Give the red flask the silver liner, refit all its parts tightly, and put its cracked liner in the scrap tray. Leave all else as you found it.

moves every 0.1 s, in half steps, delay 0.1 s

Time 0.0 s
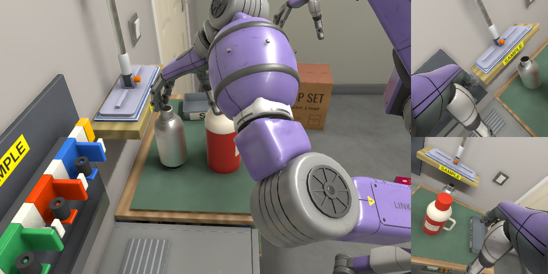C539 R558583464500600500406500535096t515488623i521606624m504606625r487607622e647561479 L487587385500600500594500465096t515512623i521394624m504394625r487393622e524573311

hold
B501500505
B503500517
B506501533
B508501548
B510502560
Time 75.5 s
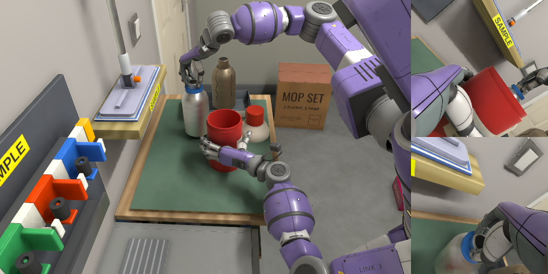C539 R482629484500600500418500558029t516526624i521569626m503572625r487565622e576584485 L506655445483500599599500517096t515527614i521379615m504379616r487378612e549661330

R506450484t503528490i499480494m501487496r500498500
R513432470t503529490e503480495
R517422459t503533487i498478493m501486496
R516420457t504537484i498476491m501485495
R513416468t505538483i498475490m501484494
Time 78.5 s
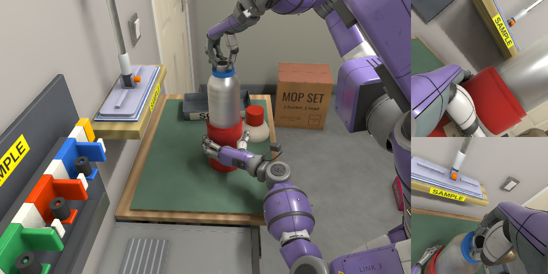C539 R505596446500600500418500558029t516526624i522568626m504571626r487563622e582565479 L506655445483500599599500517096t515520618i521388620m504386621r487386618e549661330

R501572498 Lt500500501i500499499m501500500
R501570498 Lt500496502i500502501m500502501
R501572498 Lt500502500i500498500m500499500
R500570498
R500560498 Lt500502499
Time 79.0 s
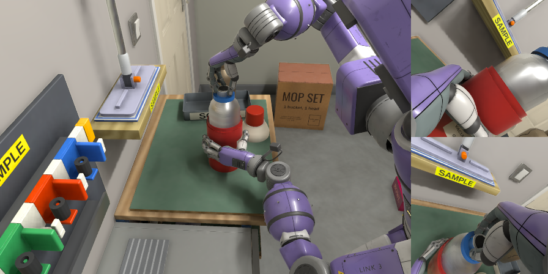C539 R505616445500600500418500558029t516526624i522568626m504571626r487563622e580575483 L506655445483500599599500517096t515518620i521388621m504388622r487386618e549661330

R500546498
R500534500
R500524500
R502518500
R500512500
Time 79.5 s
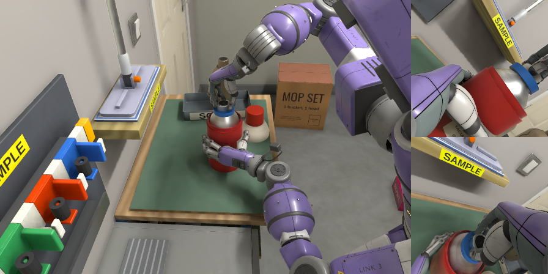C539 R505626445500600500418500558029t516526624i522568626m504571626r487563622e579580485 L506655445483500599599500517096t515519619i521387621m504387622r487386618e549661330

R500506500
hold
hold
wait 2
Rt502520494i499487496m501491497 Lt500495503i500508504m500505503r500506503
Rt499500500i500499500m500499500
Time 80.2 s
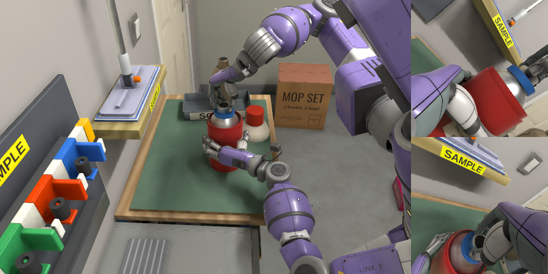C539 R505628445500600500418500558029t516526624i522568625m504571625r487563622e579580485 L506655445483500599599500517096t515519619i521387621m504387622r487386618e549661330

Rt500499500i500501500m500501500r500501500 Lt500495503i500503501m500505503r500506503
Ri500502500m500502500r500502500 Lt500499500m500505501r500505501
Rt501500500i500502500m500503500r500503500 Lm500505500r500505501
Rt500499500i500503500m500503500r500504500 Lm500505500r500506500
Rt500491500i500508500m500508500r500511500 Lm500506500r500506500
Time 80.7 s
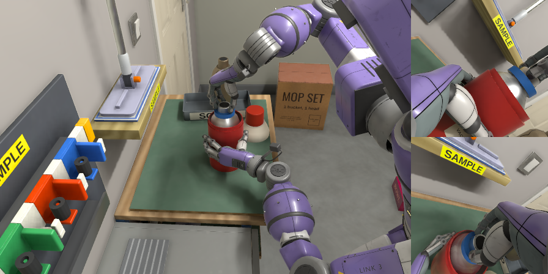C539 R505627445500600500418500558034t515523624i522570626m504574626r487565622e579580485 L506655445483500599599500517096t515518620i521390623m504395625r487395621e549661330

Rt500487500i499512500m500512500r500515500 Lt500483504i500511504m500505501r500502501
Rt500485500i499515500m500516500r500519500 Lt500466505i499520505m500509501r500506501
Rt500485500i499516500m500517500r500519500 Lt501452503i499528506m500514501r500508502
Rt500487500i500513500m500513500r500515499 Li499526505m500516501
Rm500505500 Lt500455502
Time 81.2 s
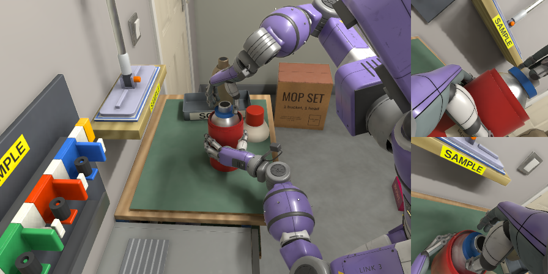C539 R505628445500600500418500558070t515506624i521588626m504593626r487588622e579580485 L506655445483500599599500517096t516514622i521394624m504396625r487397621e549661330

Rm500499500
Lr501509502
R500492500m500498499 L500500502
R500476500
R503460503500498500500 Lt498458501m501518500
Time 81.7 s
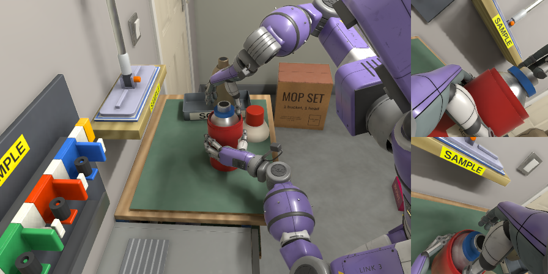C539 R505626445500600500418500558083t515497624i521595626m504596625r487596621e579580485 L507655445483500599599500517096t517513623i521393624m504395625r487395621e549661330

R507452511
R523458533500494500500
R545478563500488500500 Lt496459501i499528506m501520501
R562494582500482500500
R564502583502482500500e506696507
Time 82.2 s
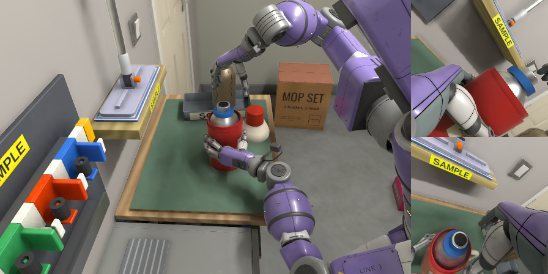C539 R512617454500600499415500552083t515497624i521595626m504596625r487596621e585590489 L507655445483500599599500517096t517512623i521391623m504394625r487394621e549661330

R562504582502482500500e514648488
R565504587501482498500e538596486 Lt495460501i500530506
R564510585501484498500e555564488
R558522574501486498500e559550487
R540544554501490498500e562546485
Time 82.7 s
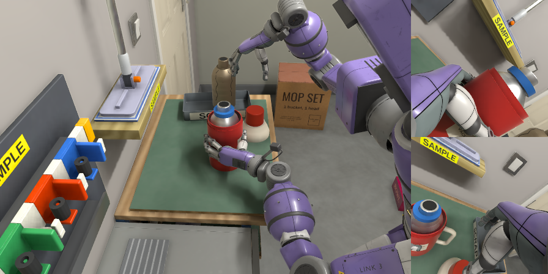C539 R528619476499600499407500538083t515497624i521596626m504596625r487596621e592627488 L507655445483500599599500517096t516512623i521392623m504394625r487394621e549661330

R522570530502494500500e571542480
R510590514e583534477
R503604505502500500500e591522475
R502598501e576514475
R502582500
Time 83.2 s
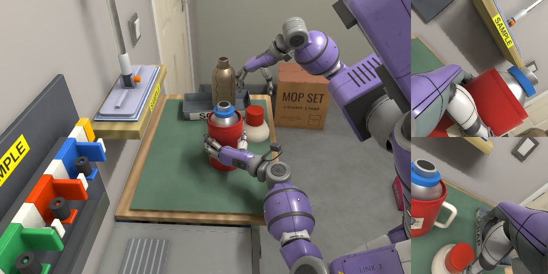C539 R533640482500600500406500534083t515497624i521596626m504596625r487596621e612637482 L507655445483500599599500517096t515512623i521392623m504394625r487394621e549661330

R500556498
Lt495461502m501521501
R500506500
hold
hold
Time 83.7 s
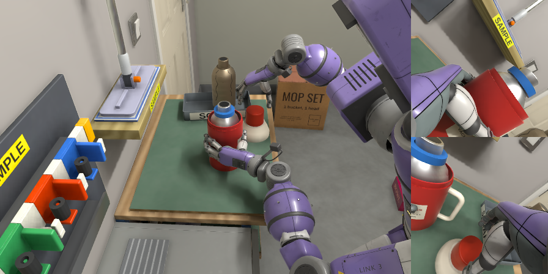C539 R533649482500600500406500534083t515497624i521596626m504596625r487596621e619640479 L507655445483500599599500517096t515513622i521393624m504394625r487394621e549661330

R500514500t500505500i500497499m500495500r500495500
R500530500
R502546501t500505500i500496500
R502554501t500504500m500498500
R504550501t500509500i500494500m500497500
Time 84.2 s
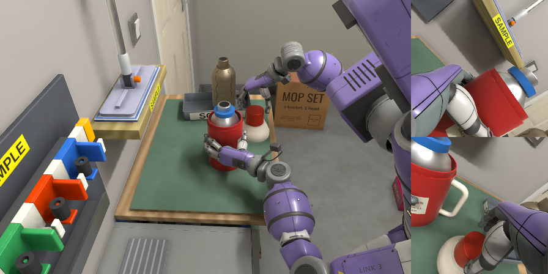C539 R533656482500600500406500534073t516503624i521591625m504591625r487592621e622643477 L506655445483500599599500517096t514513622i521393624m504394625r487394621e549661330

R502540500t499500500i500499500m500500501 Lt497461502i499527506m500520501r501512503
R502522500m500501500
hold
Rt500498500
hold
Rt500502500i500498500m500497500r500496500
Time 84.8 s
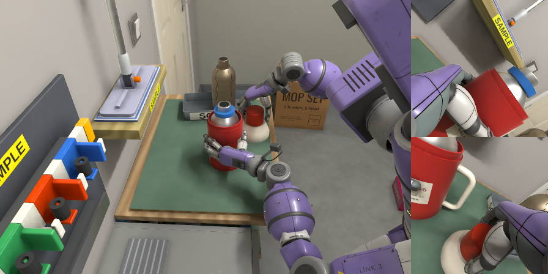C539 R534663482500600500406500534072t515504625i521590625m504591625r487591621e625645473 L506655445483500599599500517096t514513622i521391623m504395625r487395622e549661330

Rt500504500i500495500m500495500r500494500
Rt500504500m500495500r500494500
Rt500504500i500495500m500495500r500494500
Rt500504500i500495500m500495500r500495500
Rt500504500i500495500m500495500r500495500 Lt497462502i500530506r501511502
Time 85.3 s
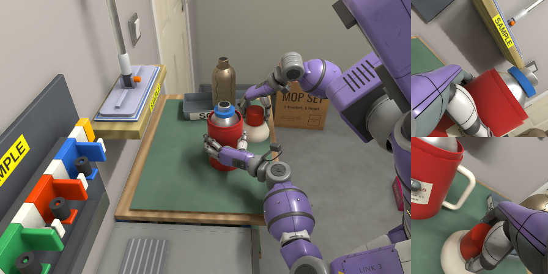C539 R534663482500600500406500534061t515508625i521584625m504584625r487583621e625645473 L506655445483500599599500517096t514513622i521391623m504395625r487395622e549661330

Rt500499500i500495500m500501500r500495500
Rt501515499i500493500m500497500
Rt502532495i499485498m501492499
Rt503544488i499477495m501487497
R500498500t503541489i499476495
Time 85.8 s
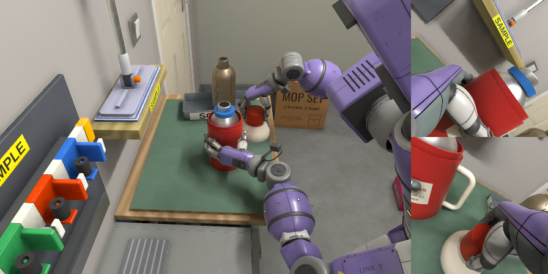C539 R534663482500600500406500534055t515512624i521581626m504583625r487578621e625645473 L506655445483500599599500517096t515513622i521393624m504394625r488395622e549661330

R498486500t504542487i499473494m500484496r500497500
R498470500m500483497
R500452500r501494499
R500436500
R500426500 Lt498463502i499527505m501521501
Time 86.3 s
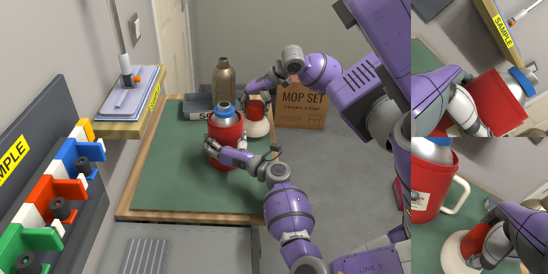C539 R533656482500600500406500534054t516513624i521581626m503582625r487576621e623643475 L506655445483500599599500517096t514513622i521393624m504394625r488395622e549661330

R500424500
R500420500500498498500t501543487r500496500
R500416500500494498500
R500404500500488500500e465444532
R500394500500482500500e465436532
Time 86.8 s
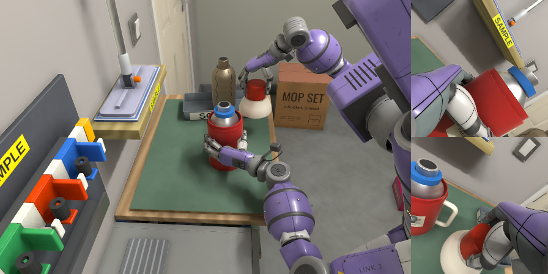C539 R534635482500600500405500531054t516512624i521581625m503582625r487575622e615635483 L506655445483500599599500517096t515512623i521393624m504394625r488394622e549661330

R500386500500478500500r501495499
R500390498500478500500
R493402489500478500500
R482418478502478500500
R467448457502480500500
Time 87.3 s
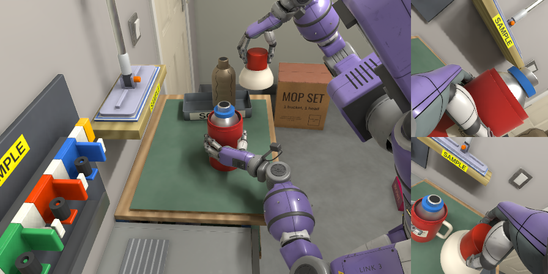C539 R533607480500600500401500512054t516512624i521581625m503582625r487575621e602618490 L506655445483500599599500517096t515512623i521393624m504394625r488394622e549661330

R451472436500478500500
R442492424500478500500
R437498421500478500500 Lt498464502m500521501r501512503
R437500419500478500500t500543487m502484496
R437502421498478500500
